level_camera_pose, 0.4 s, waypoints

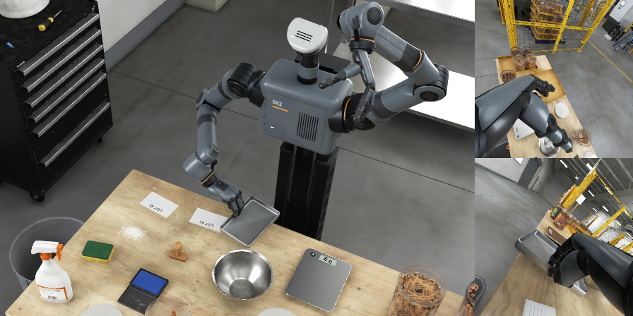R 59 1698 1538, 28 94 -18, 80 -34 -50, 0, tips 17 40 121, 24 54 124, 6 53 124, -13 54 122. L 296 977 1262, -67 63 -40, -71 -40 58, 96, tips 17 13 122, 29 -106 123, 6 -107 125, -18 -107 121. Camera 2653, 3 68 73, 100 -4 0
R515925635528594482580466450000t500500500i500500500m500500500r500500500 L574744566433563460429460558096t500500500i500500500m500500500r500500500

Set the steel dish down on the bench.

R519934635533592479578461451000t504528486i498481490m500487493r500497499 L574744566433563461429460558096
